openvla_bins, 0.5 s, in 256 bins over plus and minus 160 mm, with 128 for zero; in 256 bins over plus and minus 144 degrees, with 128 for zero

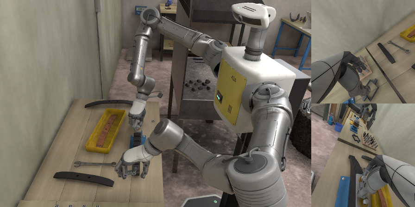R -89 124 1319, -5 85 53, -42 46 -78, 9, tips 17 33 122, 18 70 124, 7 47 80, -11 44 71. L -80 257 928, -5 86 52, 100 3 4, 50, tips 13 -17 134, 26 -84 135, 7 -84 135, -11 -44 72. Base. Camera 939, 5 -85 -52

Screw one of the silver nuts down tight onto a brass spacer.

127 127 127 128 123 126 0 128 133 126 129 123 125 128 128 125 128 128 126 128 129 127 128 128 128 124 128 128 128 128 128 128 128 128 128 128 128 128 128 128 128
